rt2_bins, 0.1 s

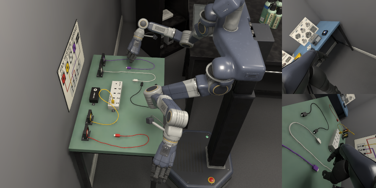R 520 -288 85, 37 -1 -93, 4 100 1, 17, tips 15 24 124, 15 70 125, 6 43 74, -10 40 66, -22 39 59. L 326 556 256, 0 0 -100, -37 -93 1, 96, tips 15 12 123, 21 -106 124, 4 -106 125, -13 -107 122, -28 -104 102. Base. Camera 367 1136 1358, 4 -66 -75, -100 -7 0

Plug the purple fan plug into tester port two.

0 128 128 127 128 125 128 210 128 128 128 128 128 128 128 128 128 128 128 128 128 128 128 128 128 128 128 128 128 0 128 128 128 128 128 128 128 128 128 128 128 128 128 128 128 128 128 128
